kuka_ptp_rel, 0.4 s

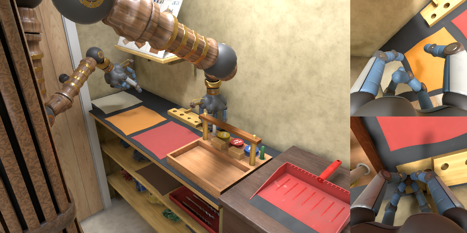R joints 9 60 -96 55 67 -69 22, 733 22 825, 0 0 -100, 86 51 0, 21, tips 0 -21 179, 20 0 179, 0 20 179, -21 0 179. L joints 17 -13 14 128 17 -77 71, 543 451 971, 64 9 -77, 15 -99 1, 77, tips 0 67 179, 32 0 179, 0 -30 179, 26 0 114. Torso joints 521. Base. Camera -171 -857 1531, 54 71 -46, 78 -63 -5

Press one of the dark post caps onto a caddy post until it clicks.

R: PTP_REL {A1 0.04, A2 0.00, A3 -0.02, A4 0.09, A5 -0.03, A6 -0.01, A7 0.05}
R: GRIP(3.9)
R: SET_thumb({thumb_x 0.0, thumb_y 9.8, thumb_z -7.6})
R: SET_index({index_x -13.6, index_y -0.5, index_z -11.7})
R: SET_middle({middle_x -0.2, middle_y -14.2, middle_z -10.9})
R: SET_ring({ring_x 14.9, ring_y -0.2, ring_z -11.8})
L: GRIP(77.2)
